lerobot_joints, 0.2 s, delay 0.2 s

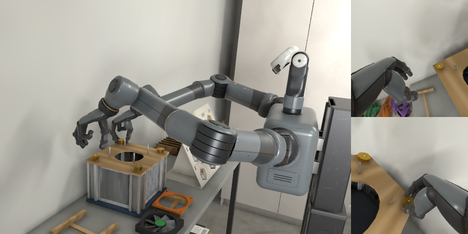R joints 99 36 -89 83 71 -62 68, 691 38 193, -1 0 -100, 99 14 -1, 21, tips 15 27 123, 25 66 125, 6 64 124, -13 41 61. L joints 87 87 -74 106 79 -68 51, 640 321 284, 1 0 -100, -99 -13 0, 44, tips 17 -17 123, 26 -77 124, 6 -77 125, -13 -40 67. Torso joints 629. Base. Camera 61 1182 697, 32 -90 -29, -94 -35 6
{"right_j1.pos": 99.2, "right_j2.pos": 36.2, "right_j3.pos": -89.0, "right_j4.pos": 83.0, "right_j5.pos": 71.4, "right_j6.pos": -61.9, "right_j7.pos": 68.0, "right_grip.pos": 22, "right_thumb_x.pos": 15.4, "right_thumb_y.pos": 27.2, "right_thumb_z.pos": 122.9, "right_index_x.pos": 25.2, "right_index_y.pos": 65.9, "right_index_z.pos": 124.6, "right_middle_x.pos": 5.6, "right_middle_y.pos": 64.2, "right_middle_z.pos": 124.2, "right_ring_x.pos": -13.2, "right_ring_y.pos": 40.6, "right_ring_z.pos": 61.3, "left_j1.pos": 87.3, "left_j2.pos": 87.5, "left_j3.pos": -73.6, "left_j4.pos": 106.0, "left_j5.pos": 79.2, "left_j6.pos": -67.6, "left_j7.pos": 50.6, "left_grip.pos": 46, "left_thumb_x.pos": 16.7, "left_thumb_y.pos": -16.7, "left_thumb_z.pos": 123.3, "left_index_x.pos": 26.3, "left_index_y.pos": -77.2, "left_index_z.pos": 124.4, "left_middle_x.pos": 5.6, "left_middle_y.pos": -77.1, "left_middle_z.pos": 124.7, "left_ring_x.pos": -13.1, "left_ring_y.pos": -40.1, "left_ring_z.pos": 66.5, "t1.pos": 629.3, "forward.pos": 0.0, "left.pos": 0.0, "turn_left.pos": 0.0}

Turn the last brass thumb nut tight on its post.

{"right_j1.pos": 103.5, "right_j2.pos": 18.6, "right_j3.pos": -91.6, "right_j4.pos": 63.6, "right_j5.pos": 74.6, "right_j6.pos": -88.2, "right_j7.pos": 104.4, "right_grip.pos": 7, "right_thumb_x.pos": 18.1, "right_thumb_y.pos": 37.1, "right_thumb_z.pos": 120.7, "right_index_x.pos": 24.3, "right_index_y.pos": 58.8, "right_index_z.pos": 122.8, "right_middle_x.pos": 5.6, "right_middle_y.pos": 59.8, "right_middle_z.pos": 122.9, "right_ring_x.pos": -13.3, "right_ring_y.pos": 41.1, "right_ring_z.pos": 57.9, "left_j1.pos": 87.2, "left_j2.pos": 87.5, "left_j3.pos": -73.6, "left_j4.pos": 105.8, "left_j5.pos": 79.2, "left_j6.pos": -67.5, "left_j7.pos": 50.4, "left_grip.pos": 46, "left_thumb_x.pos": 16.8, "left_thumb_y.pos": -16.9, "left_thumb_z.pos": 123.3, "left_index_x.pos": 25.8, "left_index_y.pos": -77.3, "left_index_z.pos": 124.4, "left_middle_x.pos": 5.6, "left_middle_y.pos": -76.6, "left_middle_z.pos": 124.7, "left_ring_x.pos": -13.3, "left_ring_y.pos": -40.2, "left_ring_z.pos": 66.1, "t1.pos": 628.6, "forward.pos": 0.0, "left.pos": 0.0, "turn_left.pos": 0.0}
